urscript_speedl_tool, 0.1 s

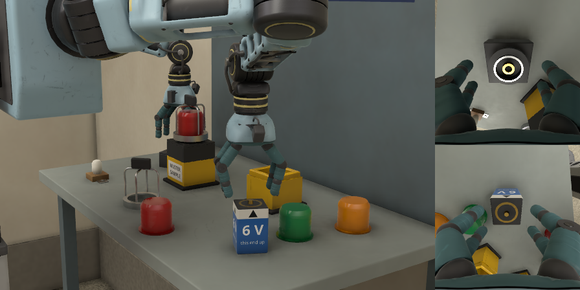R 58 334 1092, 0 100 0, -99 0 -13, 66, tips 19 -41 131, 19 41 131, -19 41 131, -19 -42 131. L -99 367 1670, 0 100 0, 87 0 -50, 98, tips 19 57 131, 19 -57 131, -19 -57 131, -19 58 131. Base. Camera 453, 0 23 97, 100 0 0

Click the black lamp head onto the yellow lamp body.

speedl(in_tool([0.000, -0.003, 0.071, 0.00, 0.00, 0.00]), a=5) # right
rq_move(103) # right
set_thumb([0.000, 0.000, 0.000]) # right
set_index([0.000, 0.000, 0.000]) # right
set_middle([0.000, 0.000, 0.000]) # right
set_ring([0.000, 0.000, 0.000]) # right
speedl(in_tool([0.000, 0.000, 0.000, 0.00, 0.00, 0.00]), a=5) # left
rq_move(29) # left
set_thumb([0.000, 0.000, 0.000]) # left
set_index([0.000, 0.000, 0.000]) # left
set_middle([0.000, 0.000, 0.000]) # left
set_ring([0.000, 0.000, 0.000]) # left
set_base([0.000, 0.000, 0.00])
